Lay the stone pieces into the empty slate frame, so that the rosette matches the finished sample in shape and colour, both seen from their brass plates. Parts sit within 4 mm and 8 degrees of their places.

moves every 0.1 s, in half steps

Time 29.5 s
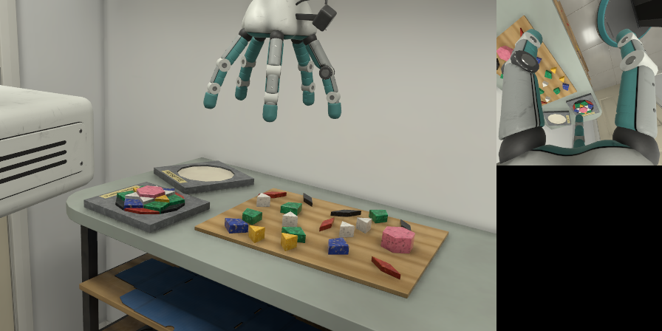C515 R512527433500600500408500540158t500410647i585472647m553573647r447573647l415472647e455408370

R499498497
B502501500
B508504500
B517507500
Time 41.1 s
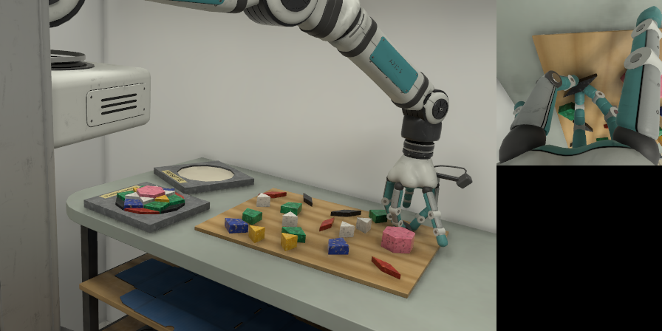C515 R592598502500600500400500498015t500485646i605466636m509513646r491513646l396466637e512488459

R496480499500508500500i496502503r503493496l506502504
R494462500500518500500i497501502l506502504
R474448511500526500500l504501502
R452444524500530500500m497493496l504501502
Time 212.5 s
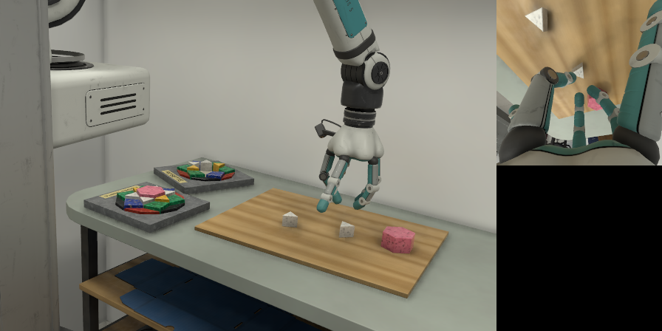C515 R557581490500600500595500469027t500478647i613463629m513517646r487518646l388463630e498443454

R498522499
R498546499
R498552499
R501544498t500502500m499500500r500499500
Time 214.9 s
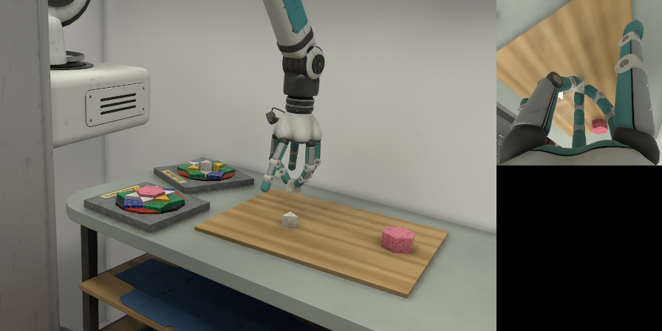C515 R530582522500600500593500463015t500487646i595469643m510513646r490513646l403468642e484443471

R430498584
R428498583500504500500
R428498583
R427498585502504501500
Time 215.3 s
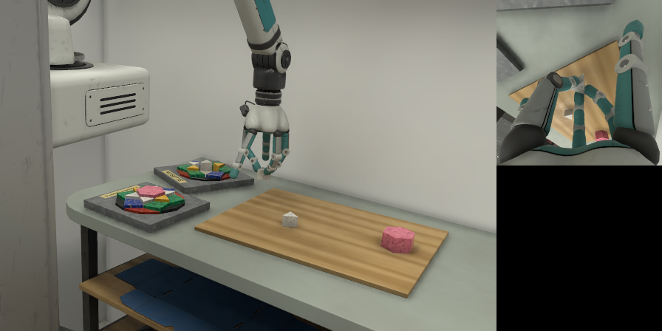C515 R515582541501600499592499460015t500487646i595469643m510513646r490513646l403468642e475446481

R428498583
R428498583502502501500
R429498581500504500500
R432500578500504500500
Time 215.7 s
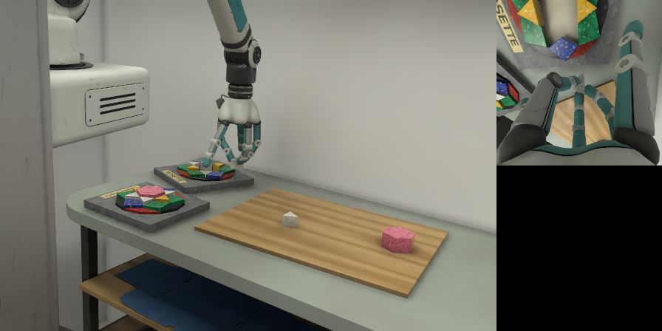C515 R499582559501600499591499458015t500487646i595469643m510513646r490513646l403468642e467452489

R439504571502504501500
R458510550
R475514529502502501500
R489510511
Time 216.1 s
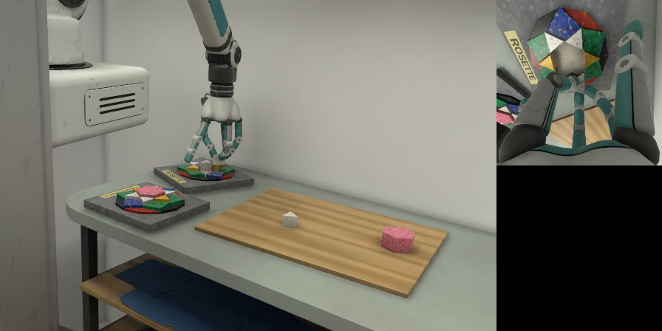C515 R489584571501600499590499456015t500487646i595469643m510513646r490513646l403468642e462460495

hold
hold
hold
hold
R503498497m492492494r507492495l501500500
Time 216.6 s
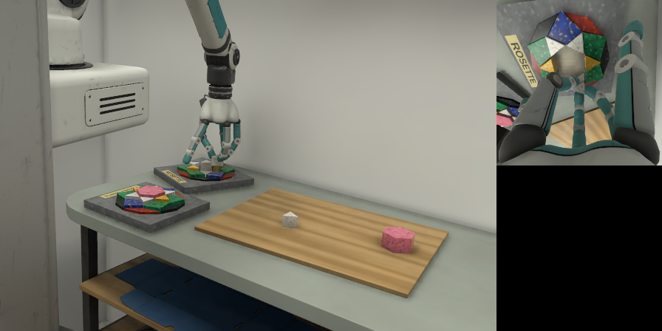C515 R488585572500600500590500456015t500487646i595469643m510513646r490513646l403468642e461460495

R505496498
Rl501500501
R501498496r508492495l503501502
hold
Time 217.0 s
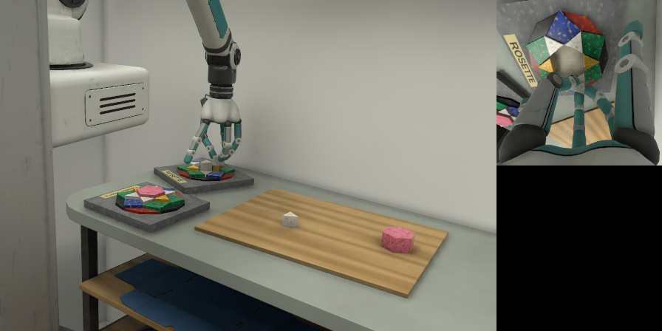C515 R489585572500600500590500456015t500487646i595469643m509514646r490514646l404469642e462460495

Rl499500499
R501502498500498500500r508492494l499500499
R498508499500496500500
R496516499500496500500l502501501
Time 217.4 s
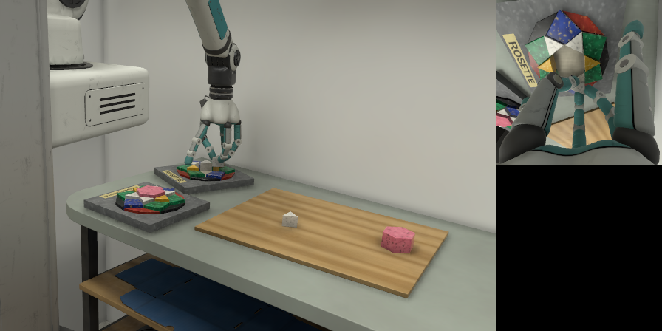C515 R488586572500600500590500457015t500487646i595469643m509514646r490514646l405469643e462461495

R499524497
R501524496l503501501
R501516496
R504508495l503501501
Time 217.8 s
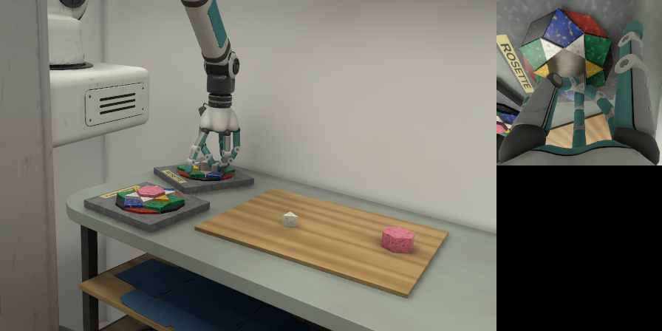C515 R488591572500600500591499458015t500487646i595469643m510514646r490514646l408470644e462464496

R509502495l503501501
R509500495t500506497i502499499m496496497r504496497l501500501
Rt500501500i501500500m500499500r500499500l499500500
R501500496t500499500m500501500r500501500
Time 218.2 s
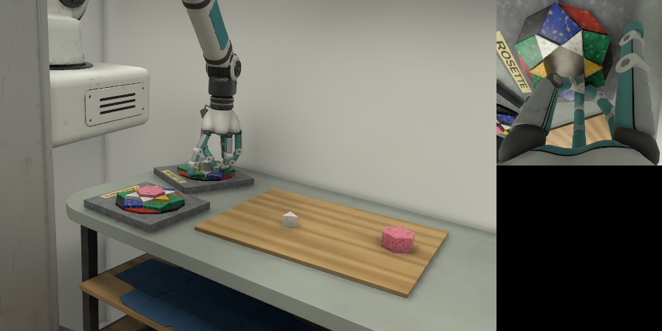C515 R489592571500600500591500458016t500486646i595469643m510514646r490514646l409471645e463465496

Rm500501500r500501500
Rt500499499m500501500r499501500
Rt500499499i502499499m501502500r499502500l498499499
Rt500495499i504498497m502504500r497504500l496498497
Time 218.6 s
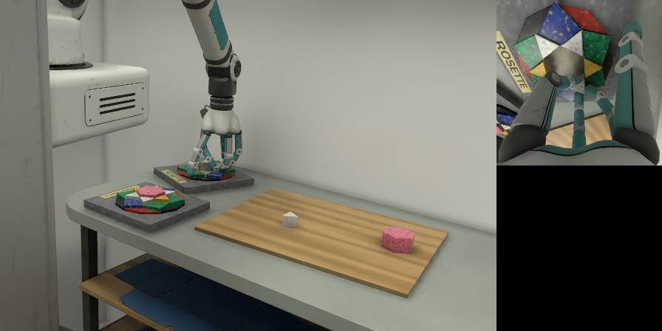C515 R489592571500600500591499458019t500484646i594470644m511514646r489514646l408471644e463465496

Rm503505500r497505500
R501488498t500497500i503499498l497499498
R501470498500502500500i501500500m502503500
R509454484500504500500t500499501i507498495m500500501r500500501l492498496
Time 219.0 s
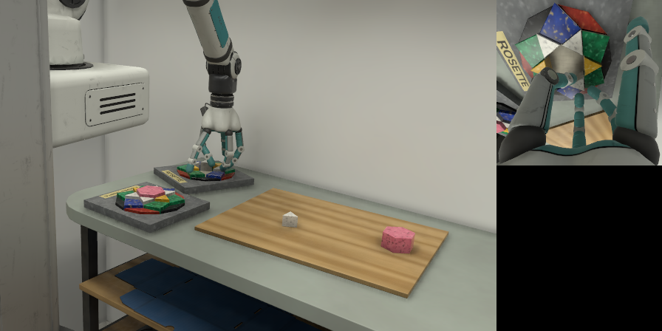C515 R489590571500600500591499458028t500480646i598468641m513519646r487519646l405469642e462463496

R521444459500504500500i509497494m499499501r501498501l490497493
R538452433500506500500i510497492m499498501l488496491
R549472414500506500500i506498495l490496492
R554492403499506502500i508498493l492497494
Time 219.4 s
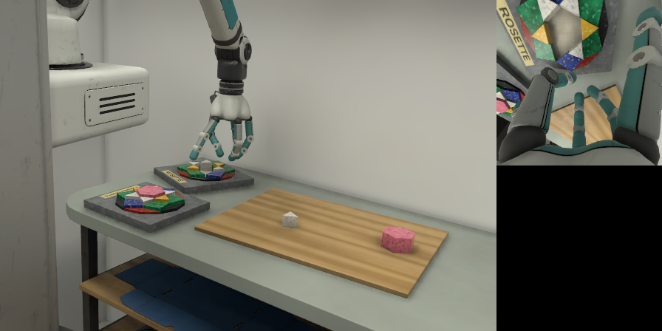C515 R497580559501600500589499454027t500479647i607465635m513518647r487517647l392465634e466450488

R555498401499506502500i506498495l495498496
R555498401500506500500
R555498401500506500500
R555498401498506499500
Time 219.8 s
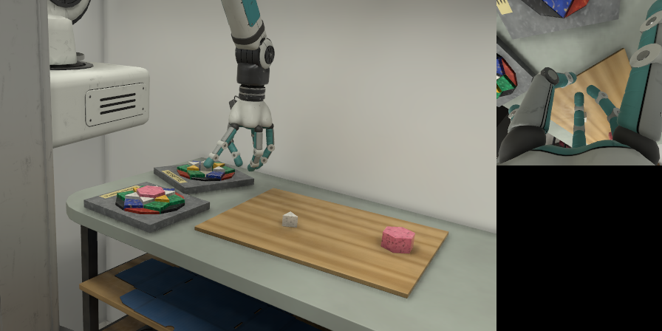C515 R507580540500600500587500450026t500479647i612463630m513517647r487517647l388463630e473441479

R556498404498506499500
R554498403500506500500
R555500401500506500500
R553500405498506499500
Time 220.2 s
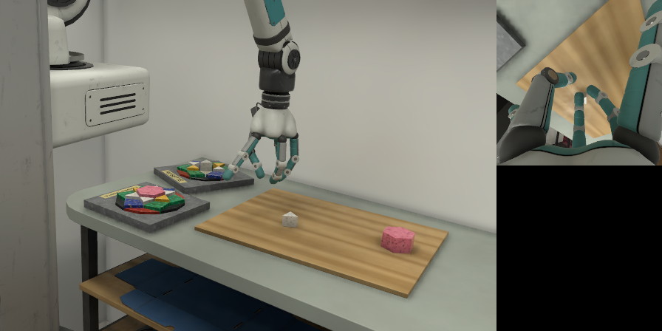C515 R521580516500600501584500446026t500479647i613463629m513517647r487517647l388463630e480436469

R549500410498506499500
R541502424500506500500
R529504445500504500500
R516504470498502499500
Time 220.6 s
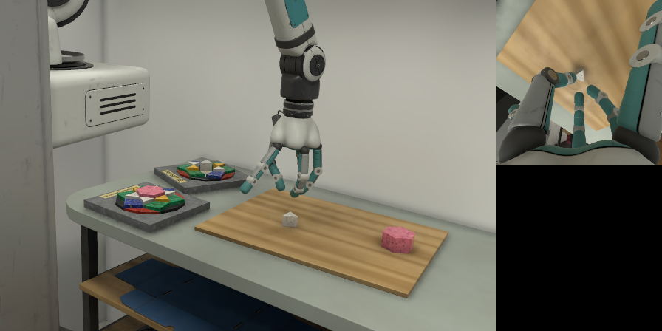C515 R530581500500600501582501442026t500479647i613463629m513517647r487517647l388463630e486435461

R505502487
hold
hold
hold
hold
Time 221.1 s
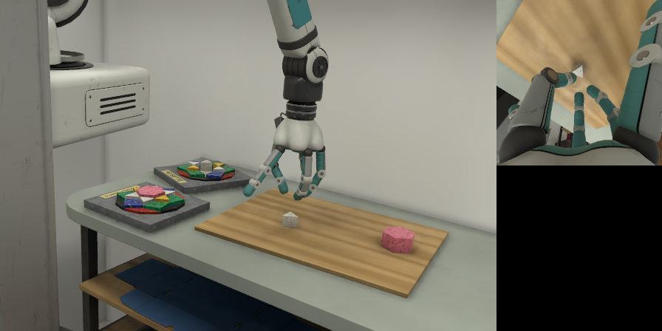C515 R530581499500600500582500442026t500479647i613463629m513517647r487517647l388463630e486435461

hold
R497498501
hold
hold
R499500497
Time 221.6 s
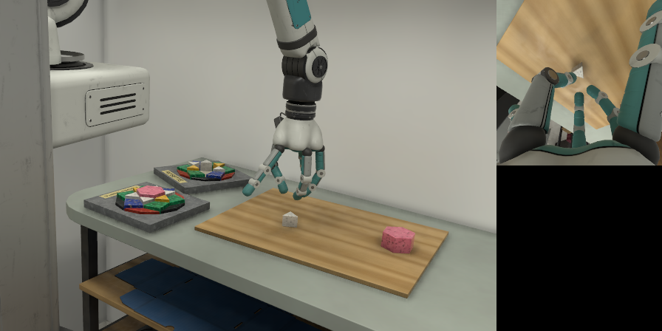C515 R530581499500600499582500442026t500479647i613463629m513517647r487517647l388463630e486435461

hold
R499502497
R499520497500502500500
R498542499
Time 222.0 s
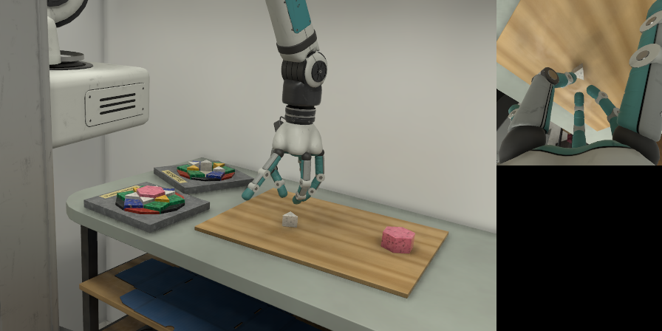C515 R530583499500600499581500442026t500479647i613463629m513517647r487517647l388463630e487436462

R498550499
R500546500t500502500m499498500r502498500
R499530497t500505500m497496500r503496500
R499514497t500505500m497495500r504495500
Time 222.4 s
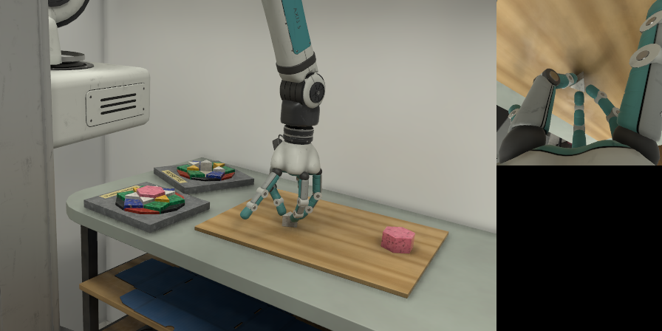C515 R530593499500600499581500442021t500482647i613463629m511515647r489515647l388463630e491443465

R501504498t500505500m496495500r504495500
Rt500505500m496495500r504495500
Rt500503498m498497498r502497498
Rt500508495i498501502m495494495r505494495l502501502
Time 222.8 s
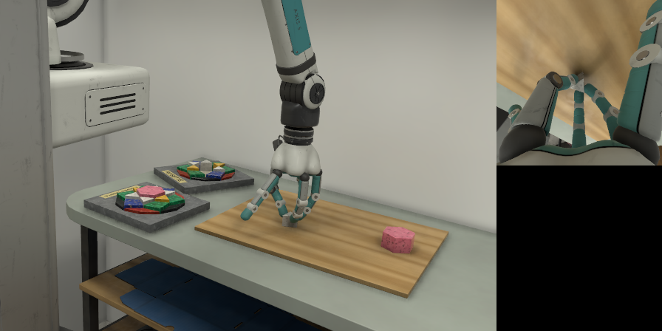C515 R530594499500600499581500442016t500484647i613463629m510513648r490512648l388463630e491443465

Rt500513492i494502505m493491492r508491492l505502505
Rt500513492i493502506m492491493r508491493l507503506
R498496499i494502505l507502506
R498482499i494502505l506502505
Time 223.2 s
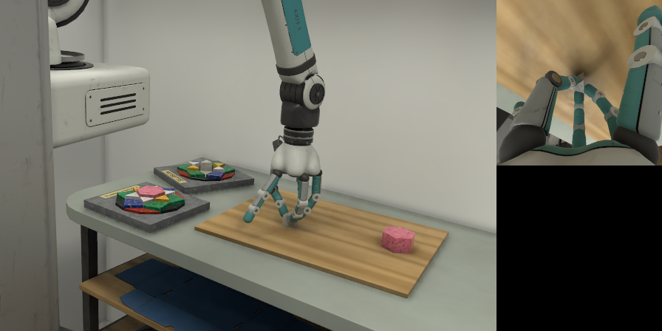C515 R530594499500600499581500442014t500485646i606466635m510512646r491512647l394466636e491443465

R497466501501502498500i494502505l506502505
R488450513501508498500i494502504
R475442529500514500500
R459456555500520500500
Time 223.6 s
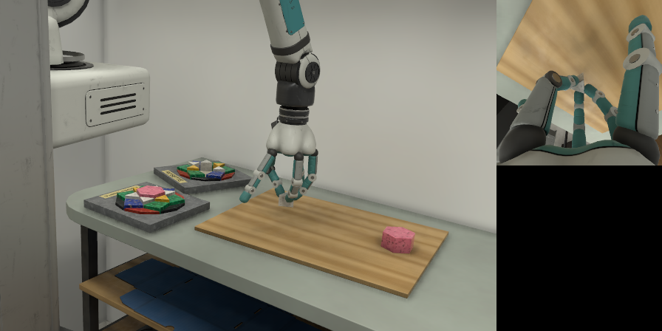C515 R528584502501600500578499437014t500485646i599468640m510512646r491512647l399467640e486437464

R447478574500526500500t500511494i495502503
R439492581499528502500i494502503
R439496581502528501500
R440498579502528501500i495501502m492492494
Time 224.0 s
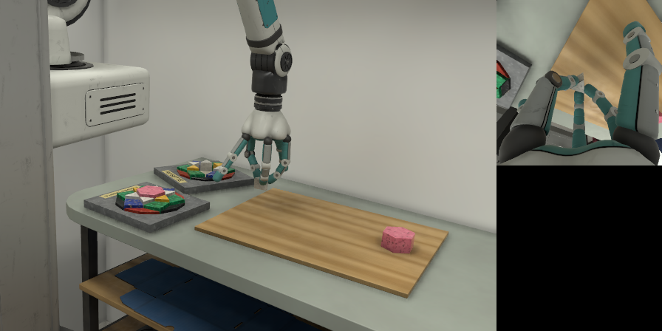C515 R514582522500600500561499421014t500485646i593470643m510512646r491512647l400468640e478437472

R440498579502530501500i495502502
R439498581502530501500
R440500579500528500500
R442500580500528500500
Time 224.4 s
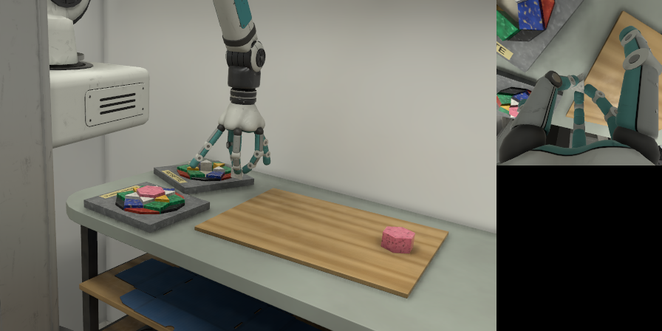C515 R501582540500600499542499409014t500485646i589471645m510512646r491512647l400468640e470441480

R442498580502528501500
R442496580502528501500
R443498578502528501500
R444500575502528501500
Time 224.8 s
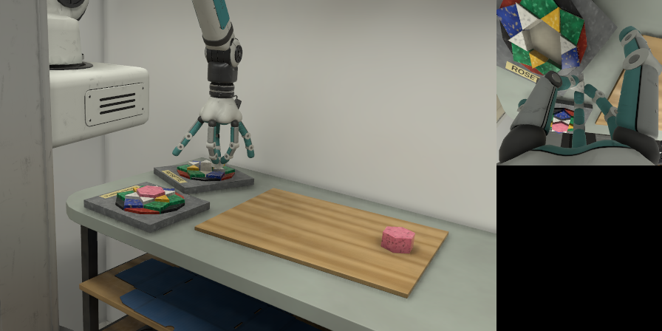C515 R488582558500600499522499402014t500485646i589471645m510512646r491512647l400468640e463447488

R451504564502528501500
R467510545500524500500
R484514524500518500500
R494510509502510501500
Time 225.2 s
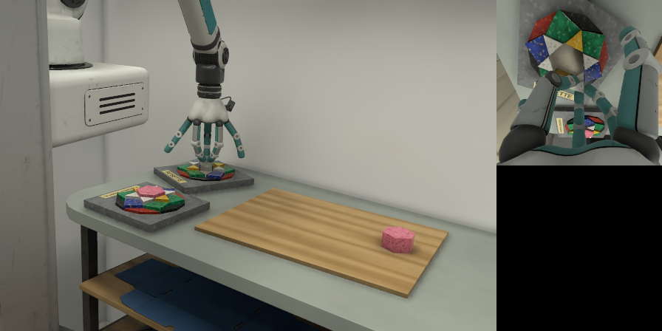C515 R482584567500600499507499400014t500485646i589471645m510512646r491512647l400468640e458454493

hold
hold
hold
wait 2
R503496497
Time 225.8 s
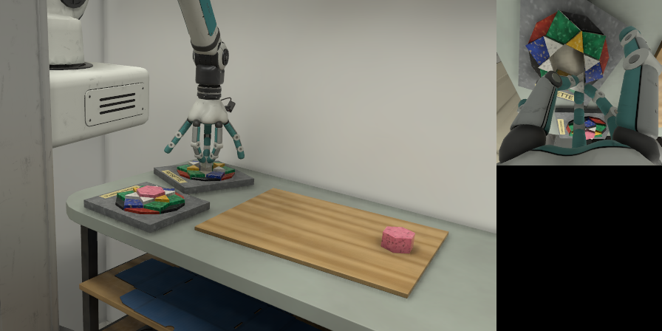C515 R481585567500600500505500400014t500485646i589471645m510512646r491512647l400468640e458455494

hold
R501498496
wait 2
R501506498
R501514498500502500500
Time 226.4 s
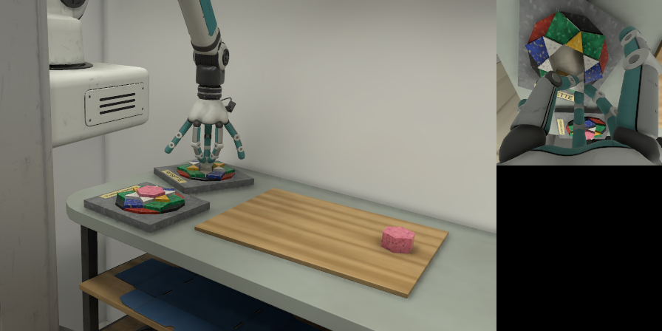C515 R482585567500600500505500400014t500485646i589471645m510512646r491512647l400468640e459455494

R501520498
R501524498
R500520496
R500512496r509491493
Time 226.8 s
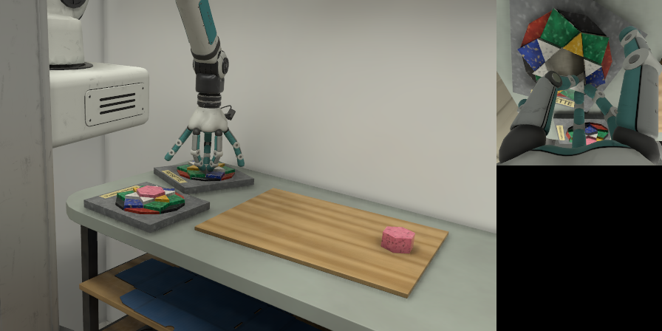C515 R481590567500600499504499400014t500485646i589471645m510512646r491512647l400468640e459459495

R501506492
R502502490t500509496m493494496r507493495
R501500492t500503499m498498499r502498499
R500500494t500500499m500501500r499500500
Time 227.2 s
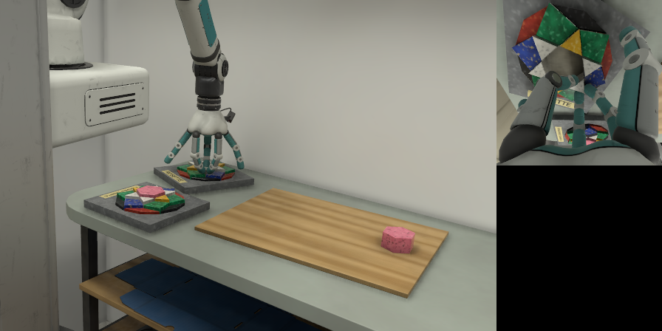C515 R482592566500600500504500400015t500485646i589471645m510512647r491512647l400468640e459459495

Rt500500499m500501500r499501500
Rt500500499m500501500
Rt500499500m501501500r499502500
Rt500497500i502499499m502504500r498504500l499500499
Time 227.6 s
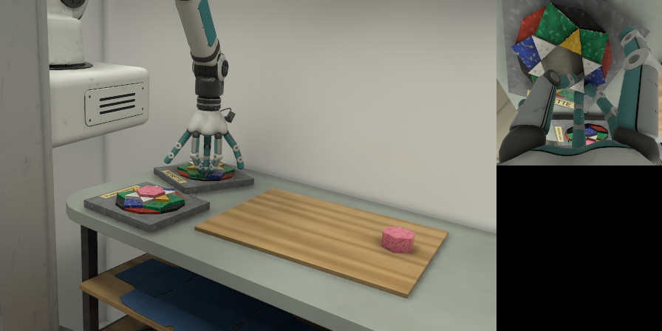C515 R481592566500600500504500400017t500482646i589471645m510513646r490513646l400468640e459459495

Rt500497499m503505500r497505500
R501496498m503505500
R501482498t500500499m502504501r498504501
R504464495t500499501i505498497m502503501r498504501l497499498
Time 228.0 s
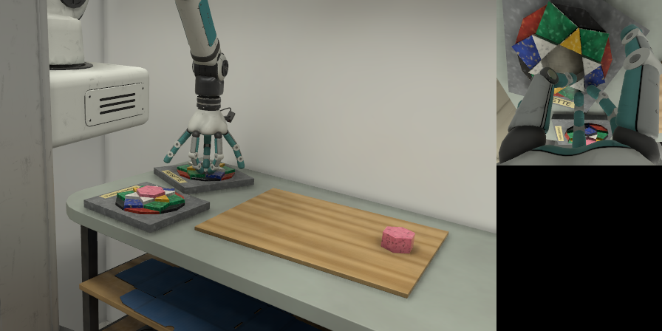C515 R481591566500600499504499400025t500480646i590471644m513517646r487517646l399468639e459458495

R520446482t500495501i513496492m502504500r497504500l493497495
R540436464t500491501i516495491m504506500r496506500l491497493
R561452445t500488500m506508500r494508500
R578476430t500488500i510497492m507509500r493509500l496499496
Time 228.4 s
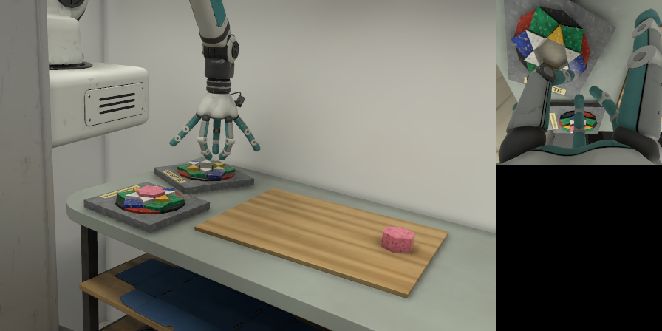C515 R489579559500600500504500400040t500472647i606466635m517523646r483523646l391465633e462448488

R584492426t500488500i506498495m507510500r493510500l496499496
R584498426t500491500m506508500r494508500
R584500424l498499498
R584498424i503499497
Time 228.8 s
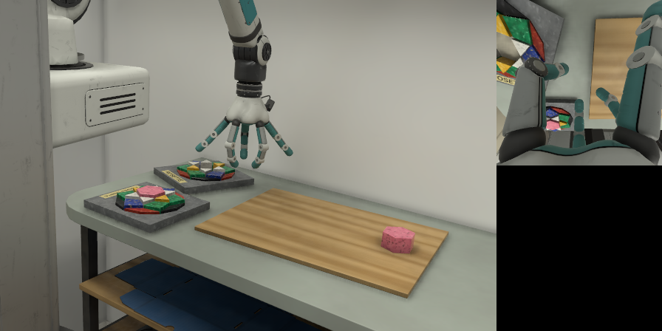C515 R505579545500600500504500400063t500460647i610464632m523532646r477532647l391465633e472443481

R584498424
R584498424i502499498l496499496
R584498426i503499497
R584498426
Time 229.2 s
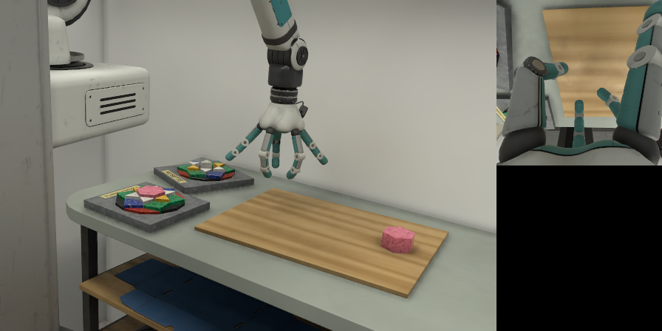C515 R524579529500600500504500400066t500459646i611464631m525533647r475533647l391465633e481442473

R584498426i501500498
R582498423
R582498423i502499498
R584498426i502499498
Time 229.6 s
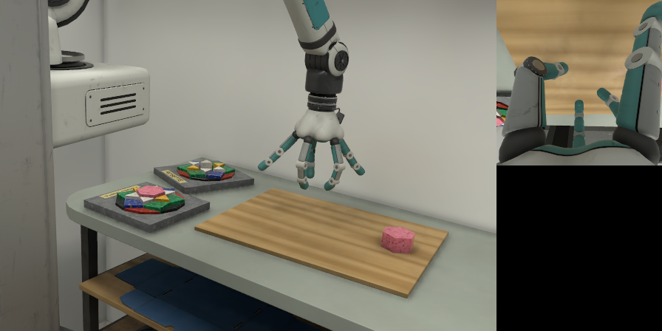C515 R545579510499600500504500400067t500459646i610465632m525533647r475533647l391465633e491442464

R583498428
R582500425i502499498
R582498425
R581498427501502498500
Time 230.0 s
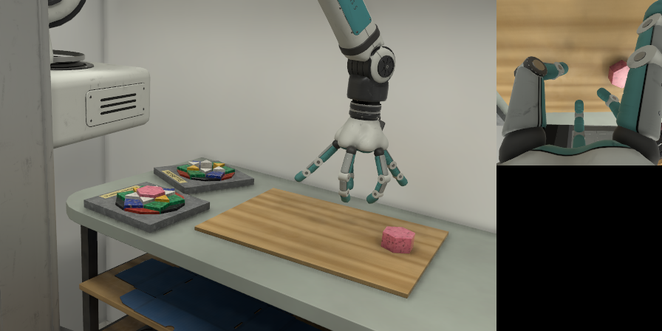C515 R561579496499600500504500400067t500459646i611464631m525533647r475533647l391465633e500446456

R578500430
R572500434
R555502449498500499500
R538504465
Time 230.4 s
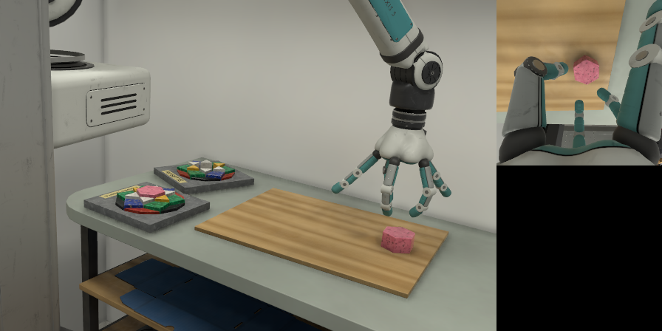C515 R579579481500600500504500400067t500459646i613463629m525533647r475533647l391465633e507452449

R517504483
hold
R496498499
hold
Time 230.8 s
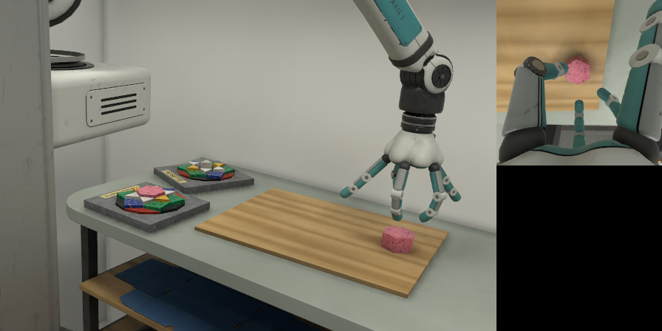C515 R581580478500600500504500400067t500459646i613463629m525533647r475533647l391465633e508453448

hold
hold
R496498500
R493498501
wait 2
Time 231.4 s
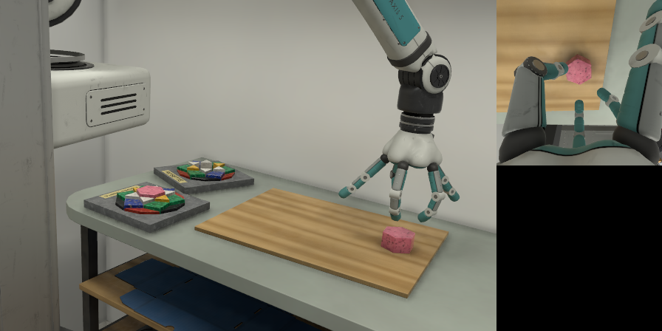C515 R581580479500600500504500400067t500459646i613463629m525533647r475533647l391465633e508453448

hold
R498520499
R498542499
R496552499500502500500
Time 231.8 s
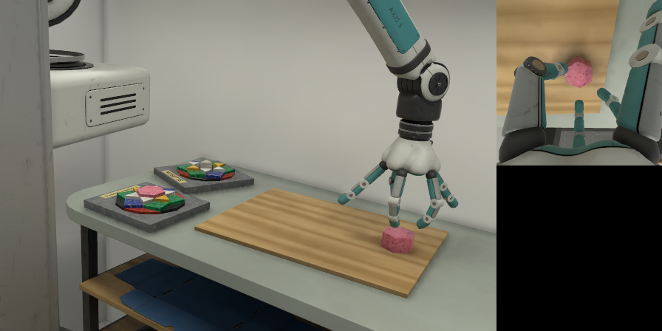C515 R581585479500600500504500400067t500459646i613463629m525533647r475533647l391465633e509456448

R498544499t500501500m499499500r501499500
R498528499t500505500m497496500r503496500
R496514499
R496504499t500505500m497496500r503496500
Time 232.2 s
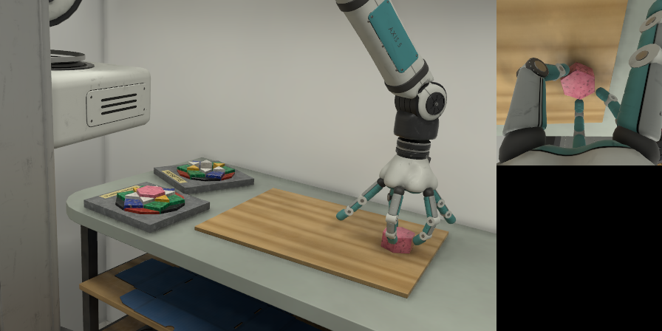C515 R581592479500600500503500400060t500463646i613463629m523531647r477531647l391465633e511461449

Rt500505500m497496500r503496500
R498498499t500499500m499500500r503496500
Rt500503499m498498499r502498499
Rt500509496i498501502m495493497r505493497l498499498
Rt500516494i494502505m492489495r508490495l502500501
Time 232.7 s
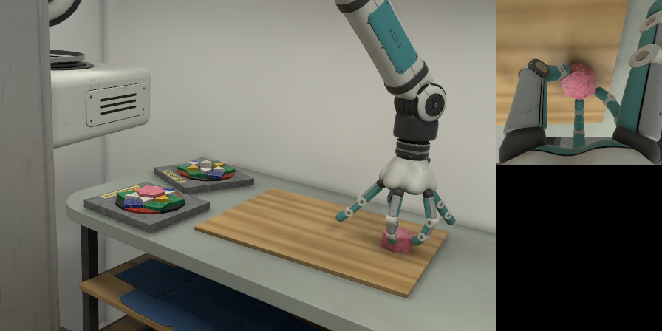C515 R581593479500600500503500400055t500464646i613463629m522529646r479528647l391465633e511461449

R498496499t500517493i493503506m491488494r509489494l504501504
R498480499i494502505m491488495r509489495l505502504
R495460502i494502505l504501503
R479444515i494502505l504501503
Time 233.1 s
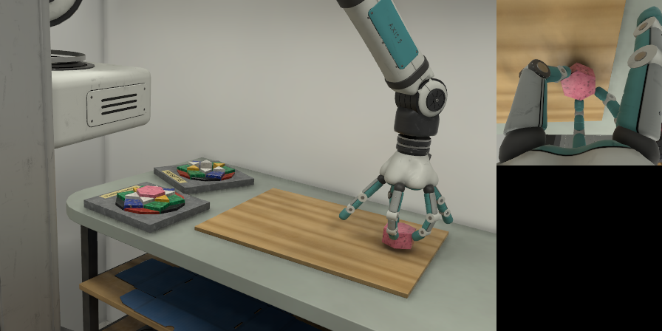C515 R581589479500600500503500400053t500466646i605466636m521528646r479528646l397467638e510459449

R461438534i494502504l505501503
R442454554500498500500i495502504m490489495l503501502
R428478568
R419494573i496501502l503501502
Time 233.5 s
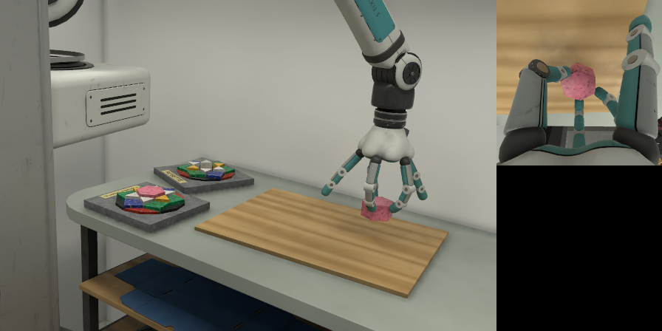C515 R569580490500600500504500400054t500466646i600468640m521528646r479528646l401468640e503449454

R421496574i499500500
R419496573
R421496574i498501501
R421496574i495502503
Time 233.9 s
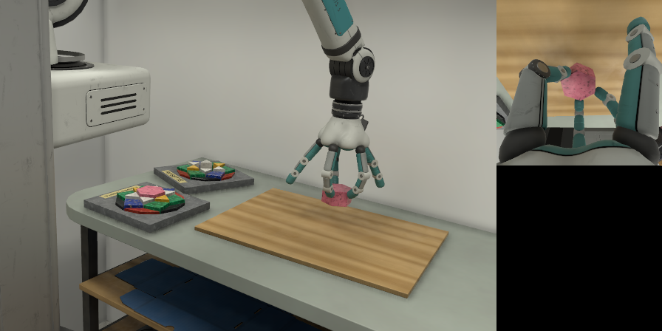C515 R552580507500600499504499400054t500466646i598468641m521528646r479528646l404469642e494445463

R421496574
R419496573
R421496574
R421496574502498501500
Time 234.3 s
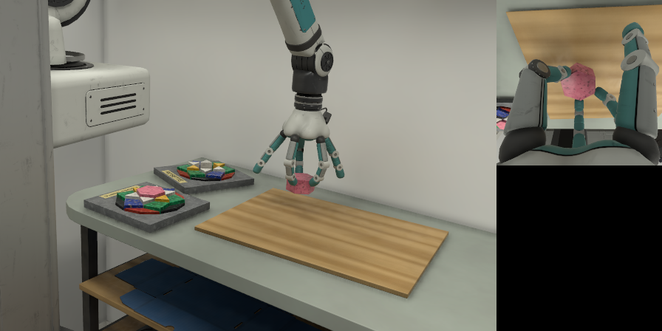C515 R537580521500600499503499400054t500466646i593470644m521528646r479528646l404469642e486444471

R422498572
R422498572
R423496575
R421496574
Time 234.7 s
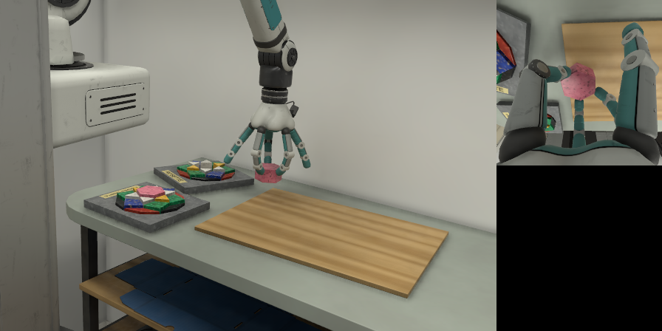C515 R520580538500600500504500400054t500466646i593470644m521528646r479528646l404469642e477446480

R422496572
R422498572
R423496573
R423496573
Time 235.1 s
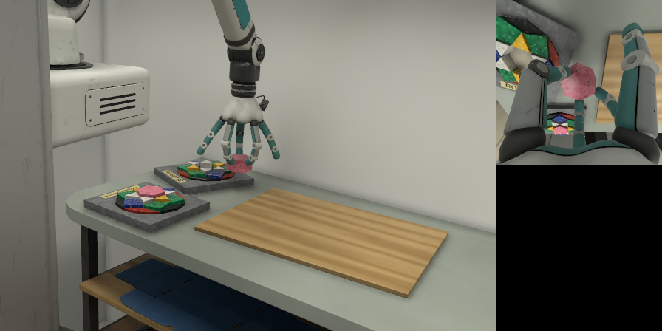C515 R500580556500600500504500400054t500466646i593470644m521528646r479528646l404469642e468450487

R424496571
R428500568500498500500
R435502560
R453510542
